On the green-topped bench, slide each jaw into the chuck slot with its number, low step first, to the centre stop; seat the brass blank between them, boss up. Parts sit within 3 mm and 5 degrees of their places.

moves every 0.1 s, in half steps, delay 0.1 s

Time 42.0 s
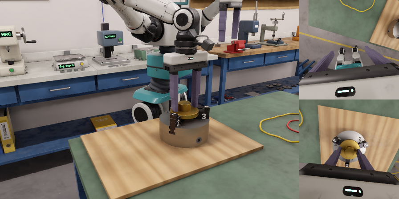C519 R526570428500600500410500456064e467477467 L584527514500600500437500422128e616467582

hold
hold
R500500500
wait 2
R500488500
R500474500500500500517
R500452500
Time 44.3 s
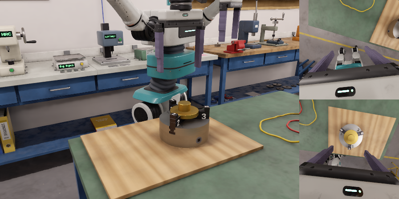C519 R523540437500600500410500456128e460468477 L584527514500600500437500422128e616467582

hold
hold
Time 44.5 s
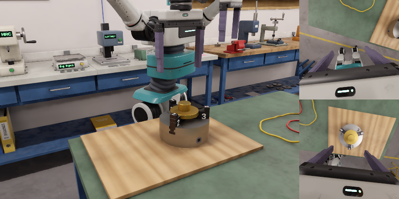C519 R523540437500600500410500456128e460468477 L584527514500600500437500422128e616467582

done
